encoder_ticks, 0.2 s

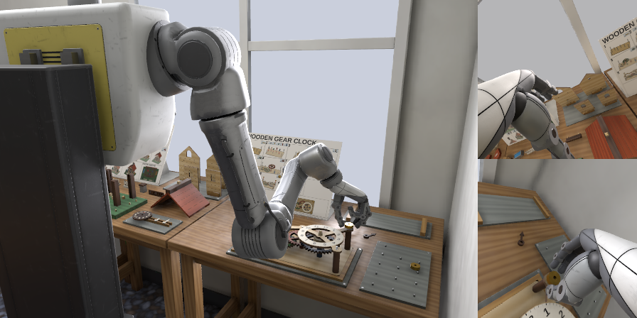R joints 3 13 5 100 -21 -88 64, 491 -496 99, -1 -1 -100, 34 -94 0, 29, tips 15 28 134, 26 73 136, 7 73 135, -11 44 71. L joints 80 66 -88 123 47 -65 88, 649 203 370, 0 0 -100, -100 0 0, 104, tips 9 10 133, 25 -112 135, 6 -113 135, -11 -113 131. Torso joints 911. Base. Camera -565 -525 607, 90 32 -29, 33 -94 -2
2077,2193,2108,3189,1804,1042,2778,29,15,28,134,26,73,136,7,73,135,-11,44,71,2954,2803,1043,3444,2579,1304,3045,104,9,10,133,25,-112,135,6,-113,135,-11,-113,131,911,0,0,2048

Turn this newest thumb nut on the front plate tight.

1990,2307,2071,3270,2033,1200,2550,29,15,28,134,25,74,136,7,74,135,-11,44,71,2954,2802,1043,3443,2579,1304,3044,104,9,10,133,25,-112,135,6,-113,135,-11,-113,131,911,0,0,2048
